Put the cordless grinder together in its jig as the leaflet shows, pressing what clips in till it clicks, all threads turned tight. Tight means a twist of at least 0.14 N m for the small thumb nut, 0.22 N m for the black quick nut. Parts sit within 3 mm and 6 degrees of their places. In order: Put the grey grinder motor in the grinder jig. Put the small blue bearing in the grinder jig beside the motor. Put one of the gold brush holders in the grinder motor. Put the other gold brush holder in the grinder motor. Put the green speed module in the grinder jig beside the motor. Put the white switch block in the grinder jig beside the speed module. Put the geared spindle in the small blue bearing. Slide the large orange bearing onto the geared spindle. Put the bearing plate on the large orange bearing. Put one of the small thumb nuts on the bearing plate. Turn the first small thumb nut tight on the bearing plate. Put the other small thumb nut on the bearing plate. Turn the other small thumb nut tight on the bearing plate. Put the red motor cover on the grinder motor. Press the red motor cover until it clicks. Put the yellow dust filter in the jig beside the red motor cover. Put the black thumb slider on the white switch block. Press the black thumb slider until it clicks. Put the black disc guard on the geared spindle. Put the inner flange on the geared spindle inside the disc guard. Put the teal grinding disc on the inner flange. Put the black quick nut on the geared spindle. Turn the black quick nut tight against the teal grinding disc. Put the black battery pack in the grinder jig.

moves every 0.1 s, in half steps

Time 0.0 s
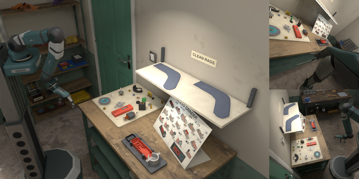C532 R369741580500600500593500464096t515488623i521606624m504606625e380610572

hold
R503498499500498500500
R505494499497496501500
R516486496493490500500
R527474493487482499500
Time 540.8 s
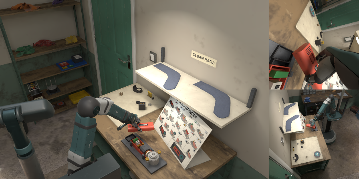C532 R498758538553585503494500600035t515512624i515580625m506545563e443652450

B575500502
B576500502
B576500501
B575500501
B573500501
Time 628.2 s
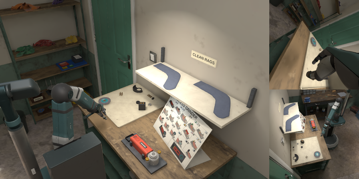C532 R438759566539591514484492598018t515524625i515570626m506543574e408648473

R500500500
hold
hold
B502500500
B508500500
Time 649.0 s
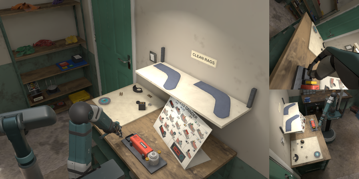C532 R468764525539591514486491599010t515528625i515563626m507544568e439649433

B449500503
B458500502
B468500501
B479500501
B490500501
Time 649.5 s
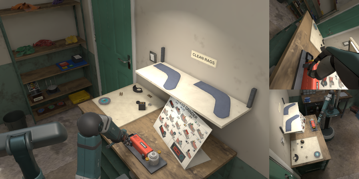C532 R481764506539591514485491599010t515528625i515563626m507544568e451649417

hold
hold
hold
hold
hold
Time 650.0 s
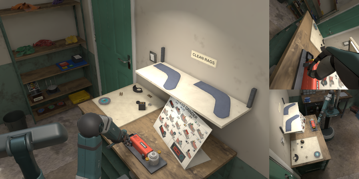C532 R481764506539591514485491599010t515528625i515563626m507544568e451649417

hold
R498502508
R495504520500496500500
R486508546498492499500
R479512574498490499500
R472516596498486499500
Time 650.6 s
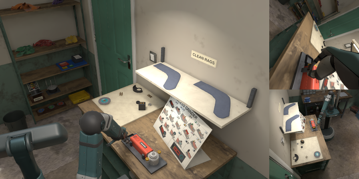C532 R479765512539591515482492598010t515528625i515563626m507544568e452652423

R469520605499486497500
R465520608499486497500i501494499
R464520609500488500500t500506498i501493498m500500499
R465520608500488500500t500507498i501492498m500500498
R467524601501488498500t500508498i501492498m500500497
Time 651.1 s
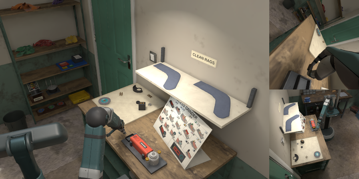C532 R472770542538591517470494595010t514528624i515563626m507544567e453662443

R472532577501492498500i501492498
R482540550500494500500t501509498m500501497
R491534523
R496522507t501506499i501494499
R497510501t501504499i501496499m500499501
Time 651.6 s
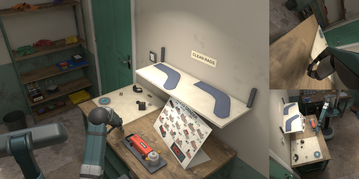C532 R468778553538591519466495594011t514528624i515563626m507545564e452670454

Rm500499503
hold
Rt500505499m500500503
hold
hold
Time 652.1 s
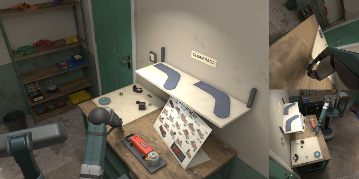C532 R468779553538591519466495594011t514528624i516563626m507544567e452671454

R498502499
R498506499502500501500
R498512499503500499500
R501516498504500500500
R501516498
